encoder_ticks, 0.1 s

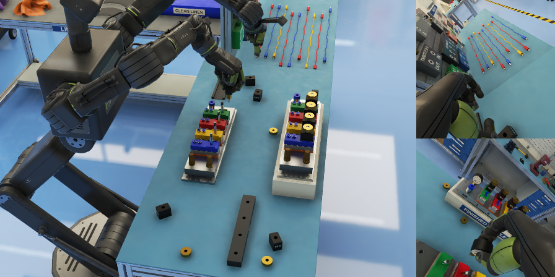R joints 127 9 -103 98 89 -78 90, 460 50 188, -1 0 -100, 100 -1 -1, 13, tips 15 33 124, 24 60 126, 7 62 125, -10 42 56, -22 42 51. L joints 130 42 -134 90 86 -98 123, 508 389 131, 0 3 -100, -3 -100 -3, 24, tips 17 -20 106, 16 -74 107, 7 -44 74, -10 -40 66, -21 -39 60. Torso joints 336. Base. Camera 722 -1368 1122, -18 77 -62, 98 21 -3
3495,2154,879,3163,3056,1165,3067,13,15,33,124,24,60,126,7,62,125,-10,42,56,-22,42,51,3523,2528,528,3070,3031,929,3445,24,17,-20,106,16,-74,107,7,-44,74,-10,-40,66,-21,-39,60,336,0,0,2048

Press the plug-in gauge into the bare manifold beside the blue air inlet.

3478,2055,882,3113,3050,1165,3119,0,23,83,91,19,31,111,4,35,110,-11,42,56,-22,42,51,3524,2527,528,3070,3032,928,3445,24,17,-20,106,16,-74,107,7,-44,74,-10,-40,66,-21,-39,59,335,0,0,2048
